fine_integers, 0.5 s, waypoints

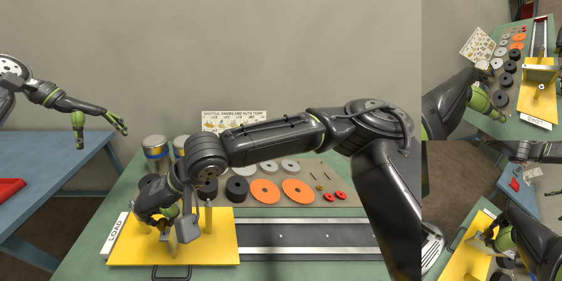R 275 117 270, 1 1 -100, -1 100 1, 12, tips 15 28 124, 15 65 125, 6 45 63, -10 43 56, -22 42 51. L 474 334 375, -19 -15 -97, -64 77 0, 96, tips 15 12 123, 21 -106 124, 4 -106 125, -13 -107 122, -28 -104 102. Base. Head 0 34. Camera 111 1 617, 82 0 -57, 0 -100 0
27538,11670,26958,-103,31336,182,1212,1495,2762,12396,1516,6475,12545,632,4473,6252,-1004,4298,5582,-2182,4155,5109,47376,33378,37490,9921,-27379,1133,9600,1505,1198,12309,2110,-10565,12424,396,-10618,12530,-1255,-10691,12154,-2814,-10437,10222,0,0,0,10,5999

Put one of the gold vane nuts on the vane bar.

27608,11984,26369,-107,31346,151,0,1529,3759,12195,1667,5413,12259,631,4480,6251,-1017,4327,5563,-2126,4092,5188,47429,33601,37382,9926,-27367,1146,9600,1505,1196,12309,2110,-10564,12424,396,-10617,12530,-1255,-10691,12154,-2814,-10437,10222,8,23,0,29,6003
